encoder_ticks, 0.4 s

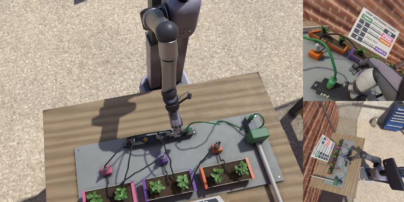R joints 132 2 -4 113 -12 27 35, 548 -162 951, 20 28 -94, 93 -35 9, 28, tips 13 19 104, 20 60 105, 6 59 105, -9 34 56. Torso joints 832. Base. Camera 987 -450 2263, -42 13 -90, 30 95 0
3550,2069,1999,3332,1914,2360,2452,28,13,19,104,20,60,105,6,59,105,-9,34,56,832,0,0,2048

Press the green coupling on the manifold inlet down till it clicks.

3490,2001,2024,3310,1987,2395,2453,29,13,19,104,20,59,105,6,59,105,-9,34,55,832,0,0,2048
